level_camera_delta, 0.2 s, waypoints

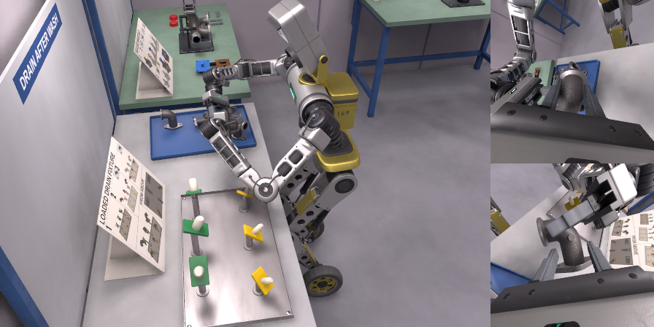R -129 990 1430, 17 53 -83, -62 -60 -51, 55. L -81 993 1412, 32 51 80, 7 83 -55, 40. Base. Camera 1176, -2 64 76, 100 3 0

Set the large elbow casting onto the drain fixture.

R494481531500503499500 L500498499500499500461 B500500500
